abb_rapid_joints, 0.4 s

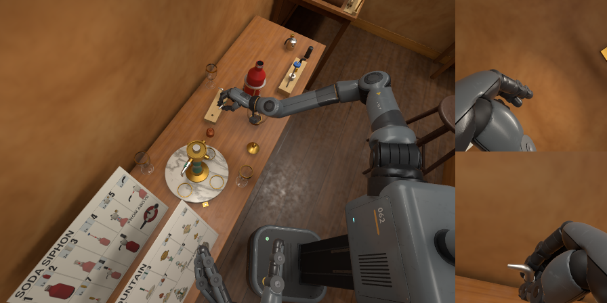R joints -24 83 -13 98 -35 -28 147, 533 -547 173, 58 -3 -81, 65 -58 49, 5, tips 16 36 123, 24 57 125, 6 58 124, -14 43 56. L joints 31 49 7 130 -114 49 -77, 477 54 617, 20 -98 7, -98 -20 -2, 96, tips 17 13 122, 29 -106 123, 6 -107 125, -18 -107 121. Torso joints 727. Base. Camera 537 83 1012, -5 -44 -90, -99 -9 10
T_ROB_R: MoveAbsJ [-24.5,83.3,-13.3,98.3,-35.1,-28.4,146.5], vmax, fine, tool0;
T_ROB_R: g_MoveTo 5.1;
T_ROB_R: Set_thumb [16.3,35.9,123.0];
T_ROB_R: Set_index [24.4,57.1,124.6];
T_ROB_R: Set_middle [5.6,57.9,124.3];
T_ROB_R: Set_ring [-13.6,43.0,56.1];
T_ROB_L: MoveAbsJ [31.0,49.0,6.8,129.9,-113.8,49.4,-76.7], vmax, fine, tool0;
T_ROB_L: g_MoveTo 96.0;
T_ROB_L: Set_thumb [16.9,12.6,122.0];
T_ROB_L: Set_index [29.1,-106.0,123.5];
T_ROB_L: Set_middle [5.6,-106.9,124.6];
T_ROB_L: Set_ring [-18.0,-107.0,121.0];
Set_torso [726.9];
Set_base [0.0,0.0,0.0];

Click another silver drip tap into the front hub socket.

T_ROB_R: MoveAbsJ [-28.8,76.4,-1.7,98.9,-60.5,-12.9,140.5], vmax, fine, tool0;
T_ROB_R: g_MoveTo 0.0;
T_ROB_R: Set_thumb [19.6,59.6,113.2];
T_ROB_R: Set_index [23.5,44.0,119.6];
T_ROB_R: Set_middle [5.6,46.7,118.4];
T_ROB_R: Set_ring [-13.5,43.0,56.5];
T_ROB_L: MoveAbsJ [30.9,49.0,6.8,129.9,-113.8,49.4,-76.6], vmax, fine, tool0;
